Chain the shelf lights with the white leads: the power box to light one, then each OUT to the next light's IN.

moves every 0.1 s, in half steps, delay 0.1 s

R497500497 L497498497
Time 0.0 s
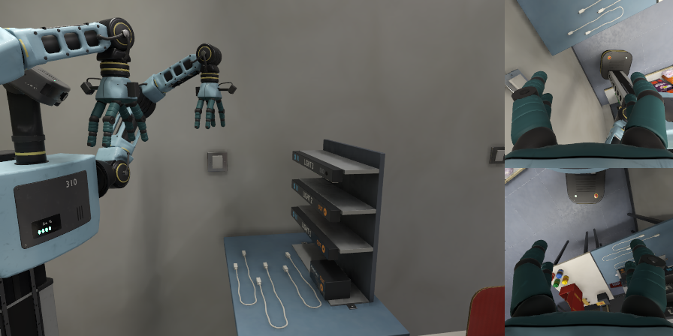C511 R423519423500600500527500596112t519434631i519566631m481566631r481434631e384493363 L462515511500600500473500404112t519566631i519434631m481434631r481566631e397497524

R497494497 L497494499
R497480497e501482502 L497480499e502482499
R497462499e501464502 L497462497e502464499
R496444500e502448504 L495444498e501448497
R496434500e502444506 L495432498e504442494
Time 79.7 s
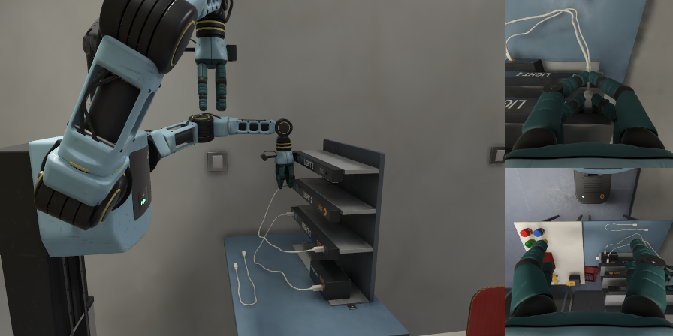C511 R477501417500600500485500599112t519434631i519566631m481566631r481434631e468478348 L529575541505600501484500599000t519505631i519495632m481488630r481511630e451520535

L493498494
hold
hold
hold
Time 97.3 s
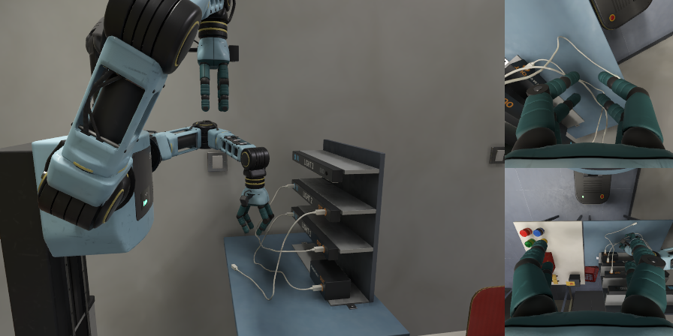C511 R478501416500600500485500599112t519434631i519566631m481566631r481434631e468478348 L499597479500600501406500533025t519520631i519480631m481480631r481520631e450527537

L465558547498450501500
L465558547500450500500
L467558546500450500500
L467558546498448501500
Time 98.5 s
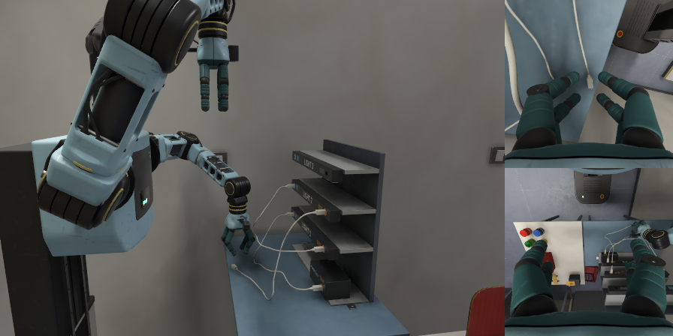C511 R477501417500600500485500599112t519434631i519566631m481566631r481434631e468477348 L485625499500600498409499459025t519520631i519480631m481480631r481520631e432538545

L494556502
L498540501
L497528499
L497518499
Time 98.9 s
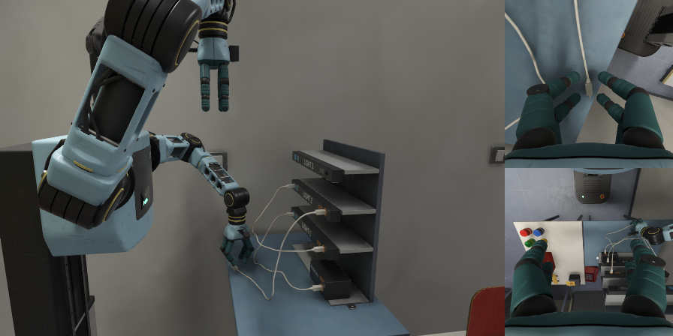C511 R478501417500600500485500599112t519434631i519566631m481566631r481434631e468477347 L484634500500600498410499457025t519520631i519480631m481480631r481520631e435539544

L497512499
hold
hold
hold
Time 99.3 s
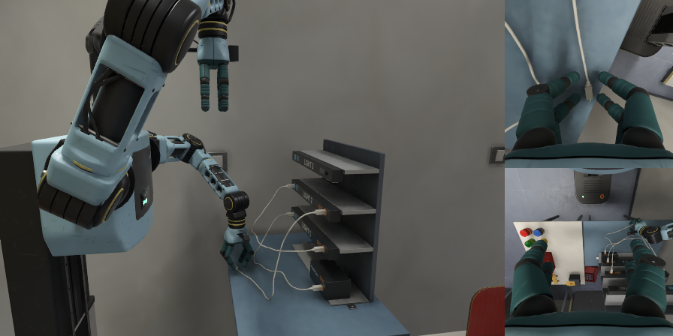C511 R478501417500600500485500599112t519434631i519566631m481566631r481434631e468477347 L484636501500600498410499457025t519520631i519480631m481480631r481520631e435540544

L498498496
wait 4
L500498496
hold
hold
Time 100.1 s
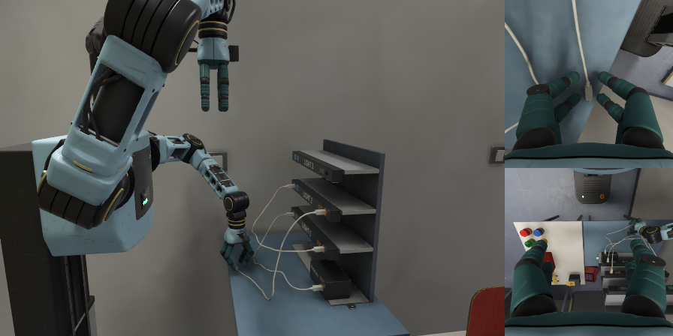C511 R478501417500600500485500599112t519434631i519566631m481566631r481434631e468477347 L484636500500600498410499457025t519520631i519480631m481480631r481520631e435540544

hold
hold
L499500498502494499500
L501504497502490499500
L502510499500486500500
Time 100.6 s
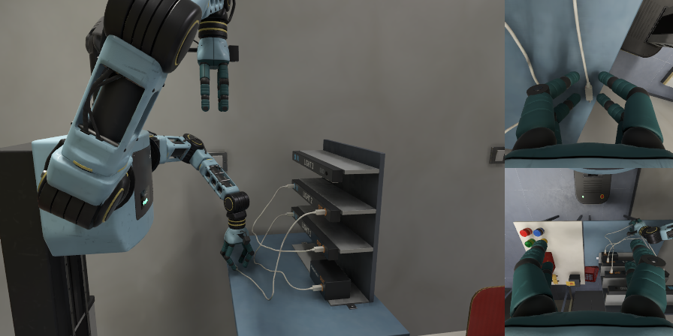C511 R478501417500600500485500599112t519434631i519566631m481566631r481434631e468477347 L484636500500600499411500455025t519520631i519480631m481480631r481520631e436540544

L504514498500486500500t500495500i500505500m500504500r500496500
L502522499
L501528497500494500500t500495500i500505500m500504500r500496500
L499522498t500495500i500505500m500504500r500496500
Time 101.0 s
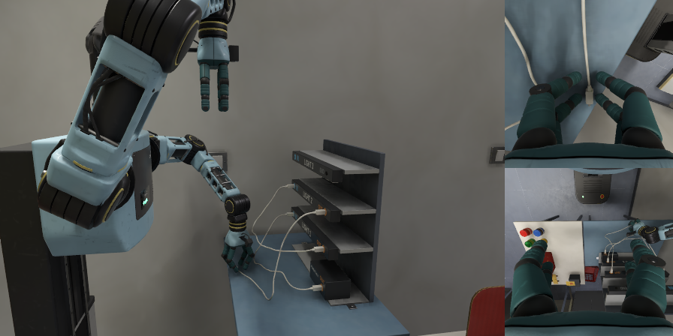C511 R478501417500600500485500599112t519434631i519566631m481566631r481434631e468477347 L485639500500600498414499449016t519516631i519484631m481483631r481517631e438541543

Lt500495500i500505500m500504500r500496500
L497504499t500495500i500505500m500504500r500496500
Lt500495500i500505500m500504500r500496500
Lt500495500i500505500m500504500r500501500
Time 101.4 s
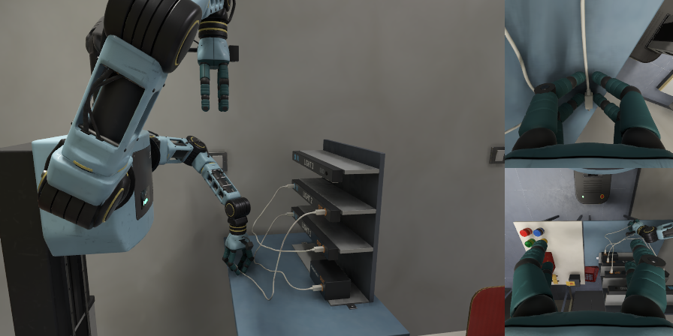C511 R478501417500600500485500599112t519434631i519566631m481566631r481434631e468477347 L485641500500600498414499449006t519511631i519488631m481486631r481514631e438542543

Lt500495500i500505500m500499500r500501500
Lt500495500i500505500m500499500
Lt500494500i500506500
Lt500493499i500507499
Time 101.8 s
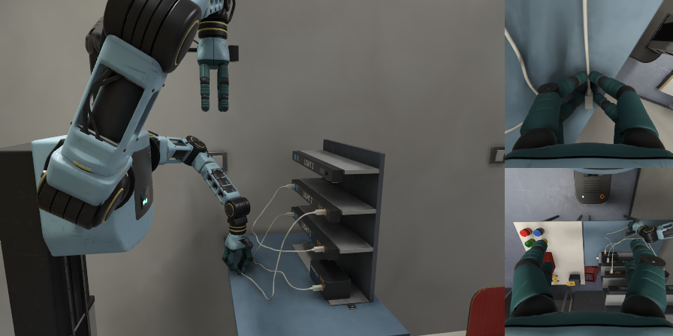C511 R478501416500600500485500599112t519434631i519566631m481566631r481434631e468477347 L485641500500600498414500449000t519507632i519491632m481486631r481515631e438542543

Lt500493497i500510496m500508498r500492498
Lt500485492i500523488m500521491r500479491
Lt500477486i500533479m500531483r500470483
Lt500476485i500535477m500531482r500469482
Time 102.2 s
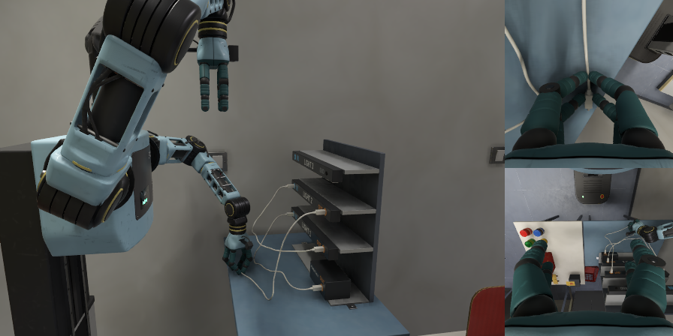C511 R478501416500600500485500599112t519434631i519566631m481566631r481434631e468477347 L485641500501600498414500449000t519507632i519491633m481489631r481512631e438542543

hold
Li500534477
hold
L497492497500502500500
L497478497502506499500
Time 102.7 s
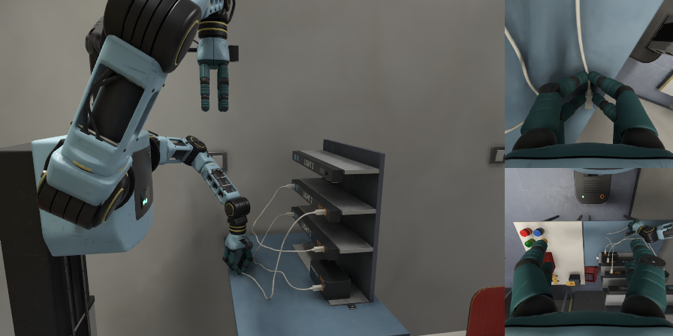C511 R478501416500600500485500599112t519434631i519566631m481566631r481434631e468477347 L485641500500600498414499449000t519506632i519492632m481489631r481512631e438542543

L499452498503514501500
L501428502503522501500
L507404506503530501500
L512386513503538501500
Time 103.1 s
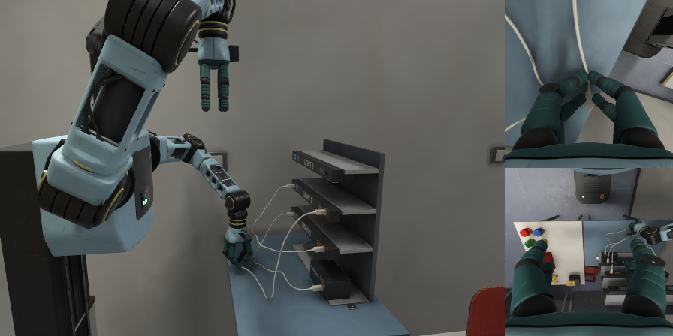C511 R478501417500600500485500599112t519434631i519566631m481566631r481434631e468477347 L485631501500600499409500458000t519506632i519492632m481489631r481512631e434539544

L518372518503544501500
L520364522503546501500
L521360524503548501500e474466504
L521360526503548501500e481464501
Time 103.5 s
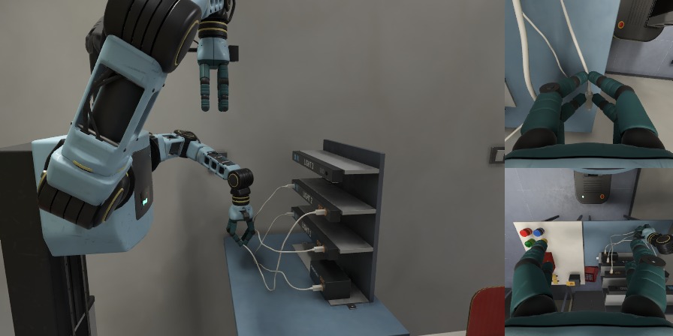C511 R478501417500600500485500599112t519434631i519566631m481566631r481434631e468477347 L489610504500600501402500481000t519506632i519492632m481489631r481512631e428534546

L521368526503550501500
L522378528503550501500
L523394529503550501500
L524410531503550501500
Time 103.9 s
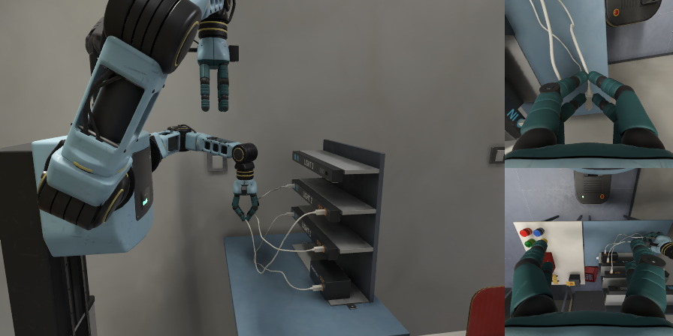C511 R478501417500600500485500599112t519434631i519566631m481566631r481434631e468478348 L493590509501600501400501509000t519506632i519492632m481489631r481512631e426530546

L522424532503550501500
L523432534503550501500
L521438535502550499500
L523440534502550499500
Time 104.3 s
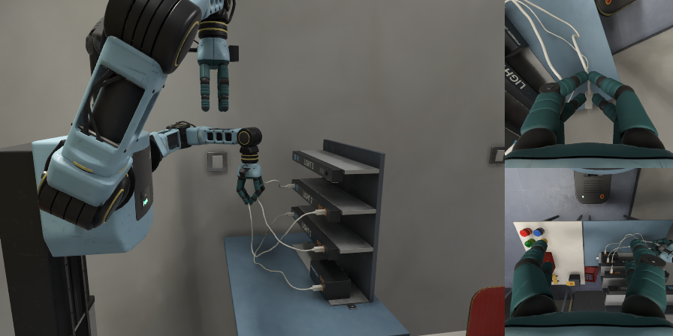C511 R478501417500600500485500599112t519434631i519566631m481566631r481434631e468478348 L496579515501600502407500536000t519506632i519492632m481489631r481512631e427528546

L523440534502550499500
L523440536502548499500
L523440536502548499500
L523442536502548499500
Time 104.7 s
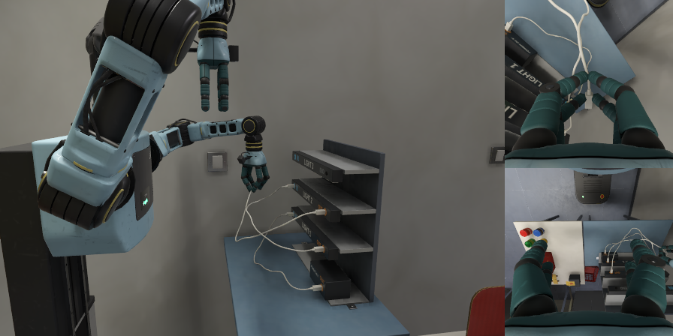C511 R478501417500600500485500599112t519434631i519566631m481566631r481434631e468478348 L500569521502600502420500560000t519506632i519492632m481489631r481512631e428526545

L524442538502550499500
L524442538502550499500
L524440538501550497500
L524440538503550497500e518474491
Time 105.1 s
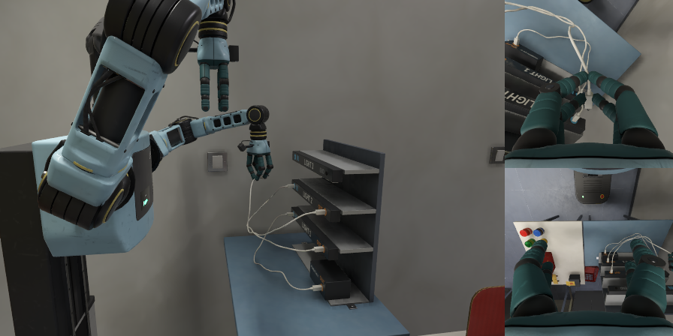C511 R478501417500600500485500599112t519434631i519566631m481566631r481434631e468478348 L504561527502600502437500578000t519506632i519492632m481489631r481512631e430524545

L524440538503550497500
L524442538504548498500
L525446535502544499500
L528452532502540499500
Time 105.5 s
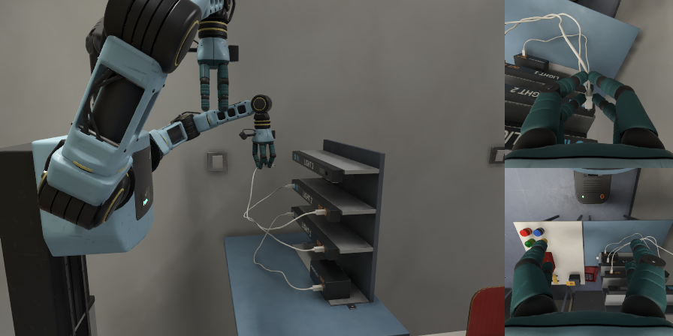C511 R478501417500600500485500599112t519434631i519566631m481566631r481434631e468478347 L509551534504600501464500593000t519506632i519492632m481489631r481512631e434519543

L539464527501532497500
L550476523502526499500
L556486516502518499500
L553492508502514499500
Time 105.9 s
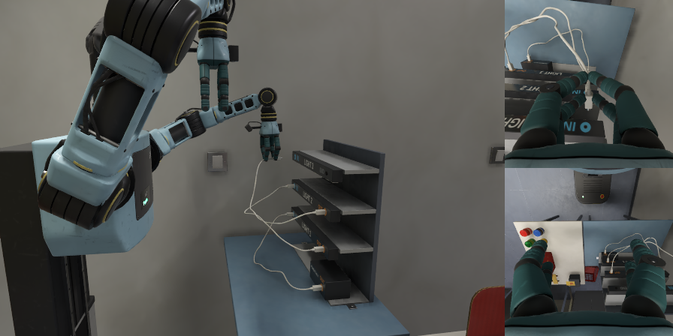C511 R478501417500600500485500599112t519434631i519566631m481566631r481434631e468478347 L517546539504600501479500598000t519506632i519492632m481489631r481512631e442516539

L543496504
L529498503
L518498501501502497500
L511500500
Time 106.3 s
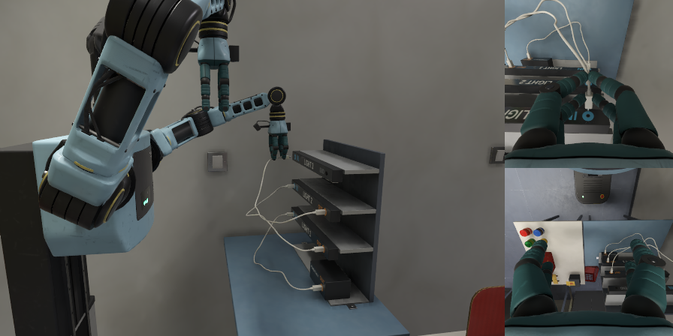C511 R478501416500600500485500599112t519434631i519566631m481566631r481434631e468477347 L523546540504600501483500598000t519506632i519492632m481489631r481512631e447515536

hold
hold
hold
hold
hold
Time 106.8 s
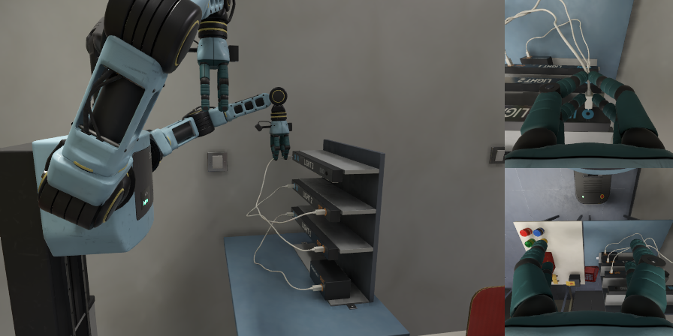C511 R478501417500600500485500599112t519434631i519566631m481566631r481434631e468477347 L524546540505600501483500599000t519506632i519492632m481489631r481512631e448515535

L504498498
L510498498
L516498498
L516496498
L514496498
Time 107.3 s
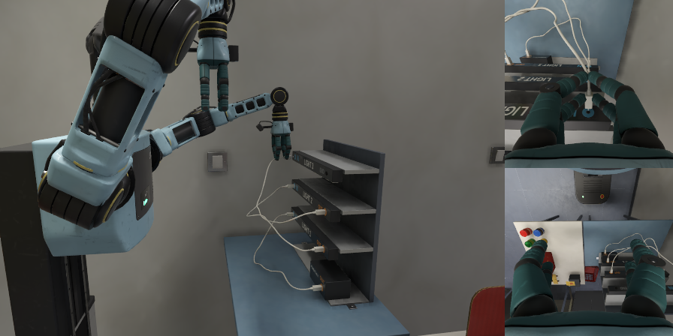C511 R478501417500600500485500599112t519434631i519566631m481566631r481434631e468477347 L526546540505600501483500599000t519506632i519492632m481489631r481512631e450515534

L510494498
L511496500
L514496498
L517498499
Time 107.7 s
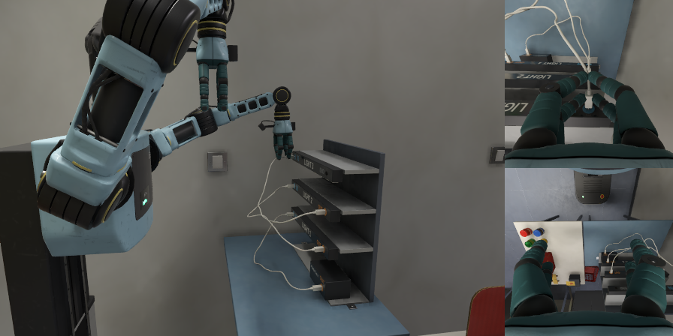C511 R477501417500600500485500599112t519434631i519566631m481566631r481434631e468478347 L527546540505600501483500599000t519506632i519492632m481489631r481512631e452514532

L520500501
L522500500
L524502501
hold
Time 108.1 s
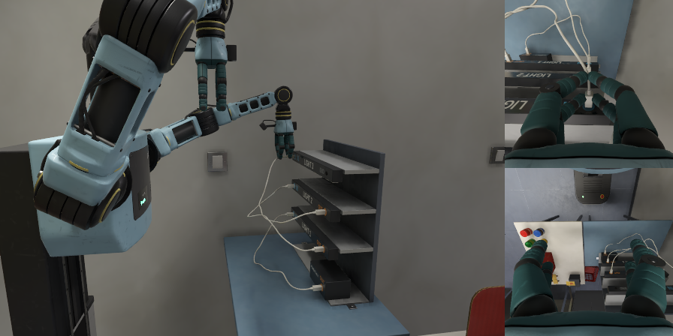C511 R477501416500600500485500599112t519434631i519566631m481566631r481434631e468478348 L528545540505600501483500599000t519506632i519492632m481489631r481512631e455514530

hold
L508500499
L501500497
L497500497
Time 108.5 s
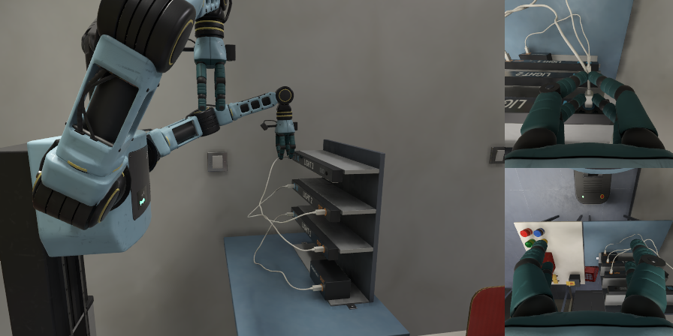C511 R476501416500600500485500599112t519434631i519566631m481566631r481434631e468478348 L529546540505600501483500599000t519506632i519492632m481489631r481512631e455514530

L497498497
L496498495
hold
hold
